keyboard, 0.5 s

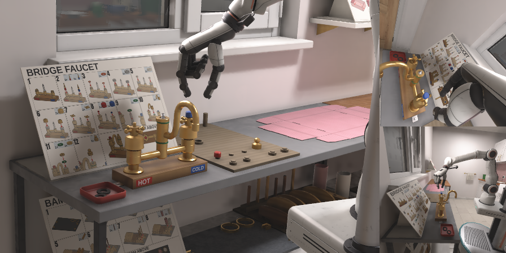R 37 347 1667, -2 100 -1, -100 -2 7, 16, tips 21 40 177, 21 93 178, 9 62 105, -14 57 94, -31 55 85. Base. Camera 559, 1 26 97, 100 -4 0

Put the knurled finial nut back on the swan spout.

> d80 f40 w70
